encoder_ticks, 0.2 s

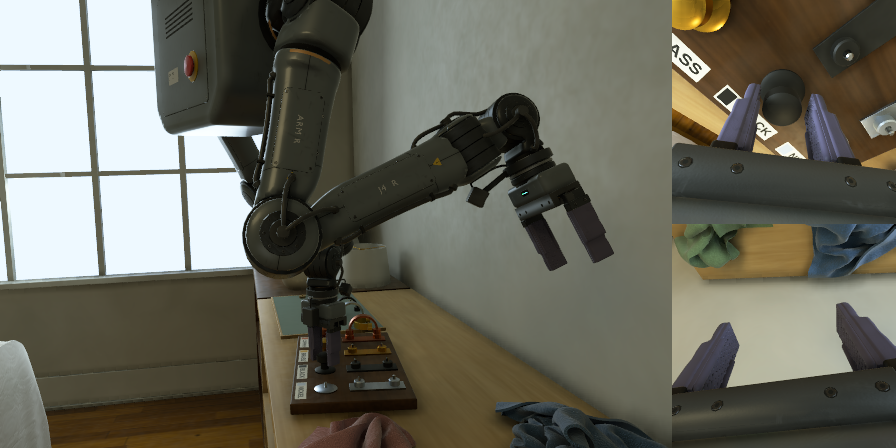R joints -24 5 30 139 -1 -99 0, 285 -480 327, 21 -39 -90, 42 86 -27, 94. L joints 35 21 -96 95 -62 -52 -19, 207 42 56, 0 -1 -100, 14 -99 1, 44. Torso joints 604. Base. Camera -396 -874 448, 57 81 -9, 82 -58 -3
1775,2102,2392,3626,2039,926,2052,94,2447,2281,956,3127,1344,1455,1835,44,604,0,0,2048

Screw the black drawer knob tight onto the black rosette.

1775,2102,2391,3626,2038,926,2053,94,2373,2293,1050,3123,1326,1401,2068,44,604,0,0,2048
